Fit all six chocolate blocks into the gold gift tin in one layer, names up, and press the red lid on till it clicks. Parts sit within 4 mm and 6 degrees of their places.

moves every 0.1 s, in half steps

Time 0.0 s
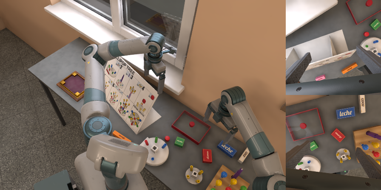C553 R592745378500600500547500412128e614702300 L521735443500600500547500412128e447705460

R499498496 L499498496
hold
Le495486497
Le491478498
Le487470496
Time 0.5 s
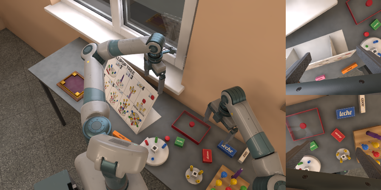C553 R592745378500600500547500412128e615702300 L521736443500600500547500412128e446703460

Le489470496
Le487472496
Le489472496
Le489474496
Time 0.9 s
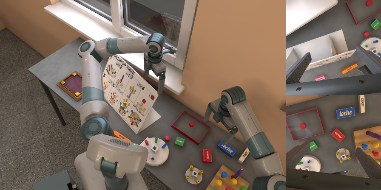C553 R592745378500600500547500412128e615702300 L521736443500600500547500412128e444698459

Le491474496
Le491474496
hold
Le493474495
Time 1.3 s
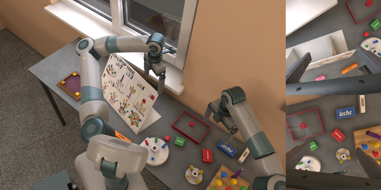C553 R592745378500600500547500412128e615702300 L521735443500600500547500412128e442694458

Le493474495
Le491468494
hold
Le495476495
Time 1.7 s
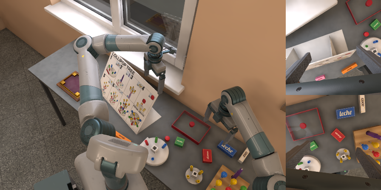C553 R592745378500600500547500412128e615702300 L521736442500600500547500412128e440689457

Le493470493
Le496468493
Le494470493
Le496470493
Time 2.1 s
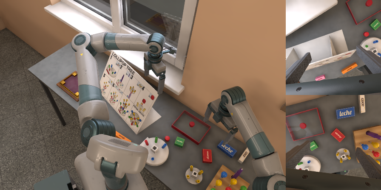C553 R592745378500600500547500412128e615702300 L521736443500600500547500412128e439685456

Le494466491
Le494462489
Le496462489
Le496462489
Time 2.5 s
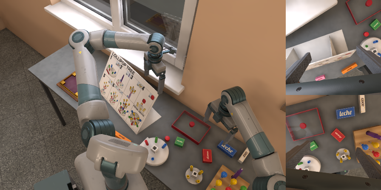C553 R592745378500600500547500412128e615702300 L521736443500600500547500412128e438679454

Le498466490
hold
hold
hold
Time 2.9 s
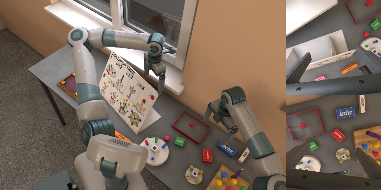C553 R592745378500600500547500412128e615702300 L521736443500600500547500412128e437675453

hold
R477494486e501478496 L509476496500494500460
R450488473e505450483 L525460493500488500460e533478500
R420480457e505418474 L560466484502480500460e568476505
R399476443e501414475 L591494474502474500483e600482510
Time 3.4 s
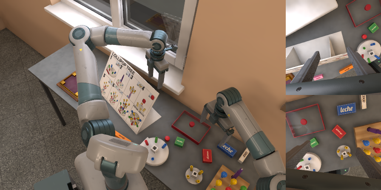C553 R586744375500600500547500412128e615695297 L525731442500600500552500415076e441672453

R383474436e497432484 L611528461500470500500e620478508
R378474433e493452495 L614552448500468500500
R383476436 L607564434500468498500
R394476442 L598568421500466498500
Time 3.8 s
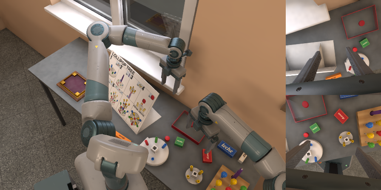C553 R567740365501600500547500412128e614684296 L544738435499600500567501426071e462667454

R415480452 L589568413500466498500
R435484462 L583570406500466498500e620486480
R460490475 L578572403500468498500e621486474
L574572399500468498500e622490467
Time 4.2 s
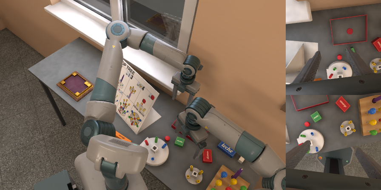C553 R555737358501600500547500412128e612681297 L559750420499600500580501440071e482664451

R493498493 L571572396500468498500
L571570396502466498500
R498498498 L571570396499466496500
L570568394499466496500e625514444
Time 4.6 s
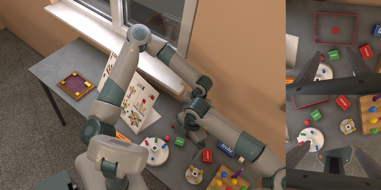C553 R554737357500600500547500412128e612681298 L571762404499600501590501457071e504664444

L570568394499468496500e624518436
L570568394500468498500e624522428
L570568394500468498500
L569566396500468498500
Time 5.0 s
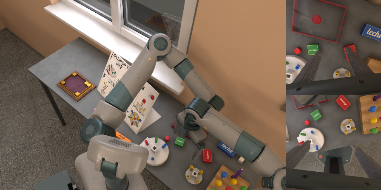C553 R554737357500600500547500412128e612681298 L584774386499600500597501475071e525667433

L563566408500472498500
L552566422500478498500
L536562446
L520554465500494498500e543538469
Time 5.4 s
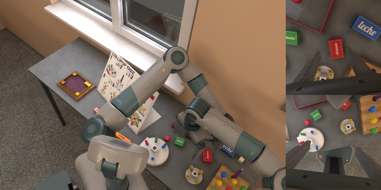C553 R554737357500600500547500412128e612681298 L593786373499600500599501488071e540675422

L509534484e523522483
L503516493
hold
hold
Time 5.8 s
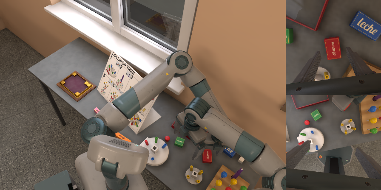C553 R554737357500600500547500412128e612681298 L595790371500600500599500489071e543677420

hold
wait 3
R497498496 L497496496
R497496496
hold
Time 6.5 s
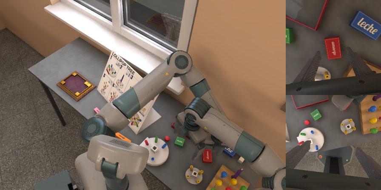C553 R554737357500600500547500412128e612681298 L594790371500600500599500489071e543677420

hold
hold
L498518500
L498536502
L498546502
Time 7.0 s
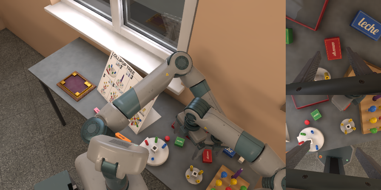C553 R554736357500600500547500412128e612680298 L594791371500600500599500489071e543678420

L500540500e509546506
L500526498e504540509
L498516498e500538512
Le500524508
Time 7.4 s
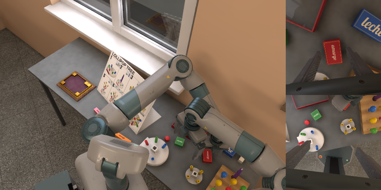C553 R554737357500600500547500412128e612680298 L595798371500600500599500489071e544684421

L498504500
hold
L500500498500500500461
L500498498
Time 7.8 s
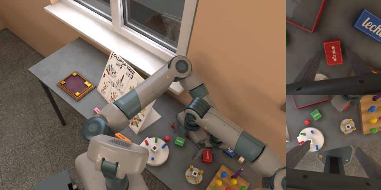C553 R554737357500600500547500412128e612680298 L594799371500600500599500489056e544686422

hold
hold
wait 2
R514500479 L498480498
R530500457 L498460498
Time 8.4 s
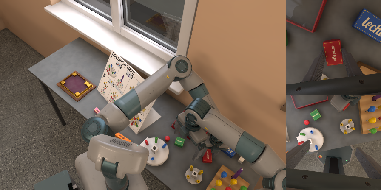C553 R555737356500600500547500412128e612680297 L594798371500600500599500489046e544686422

R553498428 L498436498
R567498409 L499418496
R577498397 L497398496e476440503
R583498394 L497380496
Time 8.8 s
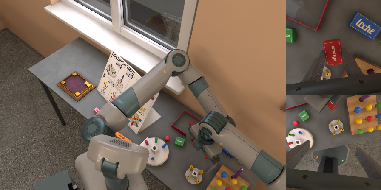C553 R567737342500600500547500412128e620683281 L594784371500600500599500489046e541678423

R584498391e537522358 L494370499
R584500391e527516352 L492368500
R584500391e514494344 L486368501
R582500392e505496342 L478374502
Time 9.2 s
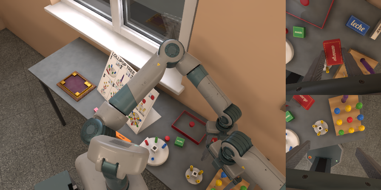C553 R582737324500600501548501412128e625685256 L593762371500600500599500489046e534665424

R582498392e496504350 L449402510
R582498392 L416438519502500500500
R585498393 L389472526
R583498396500500498500 L378490531500502500500
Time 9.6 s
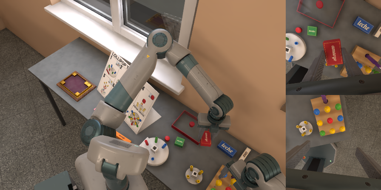C553 R595737308499600501548501412128e624687230 L582752373501600501599499489046e523657428

R576498401 L383502528
R566498413e472520400 L396508523
R555498430 L428522517
R542498447 L457532511e487512515
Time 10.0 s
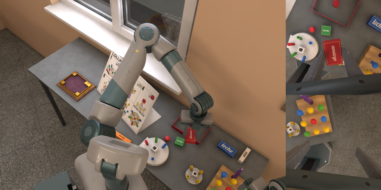C553 R608737291500600501548501412128e620692211 L564754378501600500599499488046e511656436

R524500469 L478528504
hold
R501498496
hold
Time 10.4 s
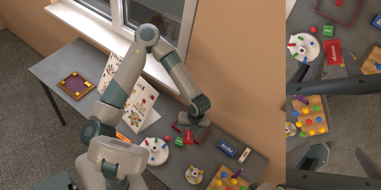C553 R610737289500600501548500412128e618692207 L562757378500600500599500488046e510657437

L498498500
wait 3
R498498502 L498500502
R496498503
hold
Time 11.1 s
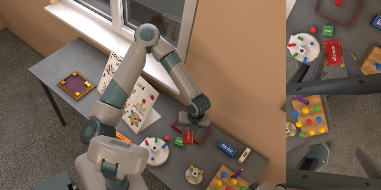C553 R610737289500600500548500412128e619692207 L563757378500600500599500488046e510658437

hold
hold
B500500501
B503499509
B508497524
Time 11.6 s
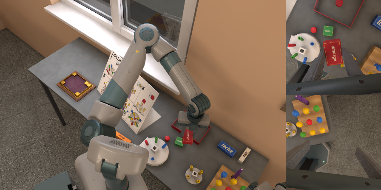C553 R611737290500600501548500412128e620692209 L562757379500600500599500489046e509658438

B514495541
B519493554
B522492563
B524492567
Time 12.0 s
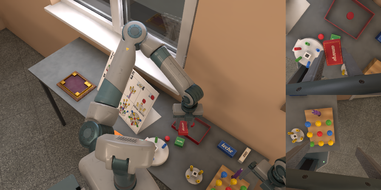C553 R617737308500600501559500419128e639692233 L557757390500600500600500502046e495658442

B523493567
B521493561
B517494551
B512496536
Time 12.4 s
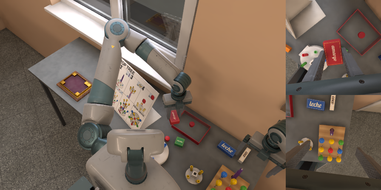C553 R621737339500600500574500433128e656692265 L546757407500600500598500522046e477658445

L497496496 B506498519
hold
hold
hold
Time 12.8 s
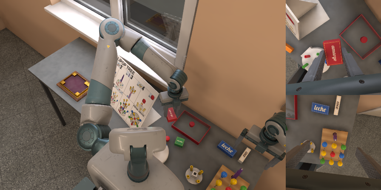C553 R621737344500600500576500436128e658692271 L544757409500600500597500525046e473657445

hold
hold
hold
hold
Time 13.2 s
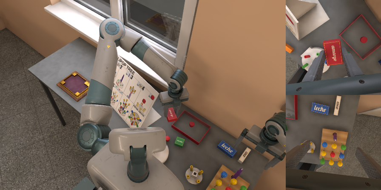C553 R621737344500600500576500436128e658692271 L544757410500600500597500525046e474658445

L493496497
L480482492
L458468486
L430450477500504500500
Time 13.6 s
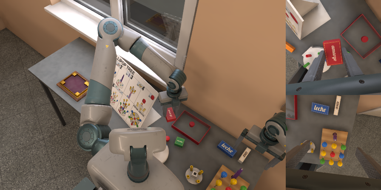C553 R621737344500600500576500435128e658692271 L542755409500600500597500525046e471656445

L407444472500510500500
L388446480500516500500
L376458492498520502500
L369480518498522502500e353530501
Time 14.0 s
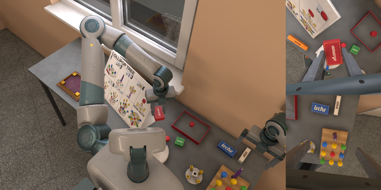C553 R621737344500600501576500435128e658692271 L525746405501600501598499518046e453654444

L371500536498524502500e343554501
L374516554498524502500e338576498
L378526563500524502500e341592491
L384532572500524502500
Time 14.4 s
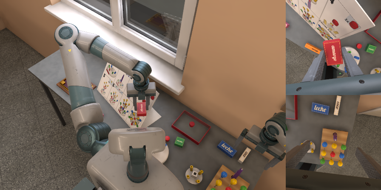C553 R621737344500600500576500435128e658692271 L504747413501600499600499504046e425665443

L389538575502524502500
L393542579502522502500
L394544581502522502500
L396546582500522502500
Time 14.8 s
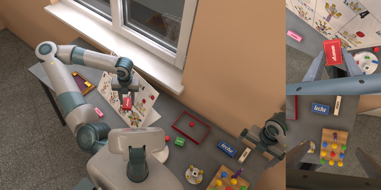C553 R621737344500600500576500435128e658692271 L486754425501600500600499491046e401686437

L397548584501524504500
L397548586503524504500
L397546586503524504500
L397544586502524502500
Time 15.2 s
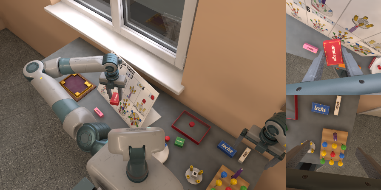C553 R621737344500600500576500435128e658692271 L469762440501600499597499477046e385704427

L397542586502524502500
L397542586502522502500
L397540586502522502500
L395536588503522504500
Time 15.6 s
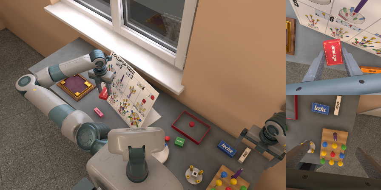C553 R621737344500600500576500435128e658692271 L452769454501600499593498464046e376715416

L395534588503524504500
L396530590503524504500
L396528590500524502500
L394524593502524502500e497504495
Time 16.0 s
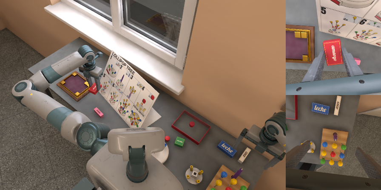C553 R621737344500600500576500435128e658692271 L437775467501600499588499453046e373718411

L396520592502524502500e500502500
L396522592502522502500e506496509
L398526590502522502500e509488514
L408534582502518502500e512484518
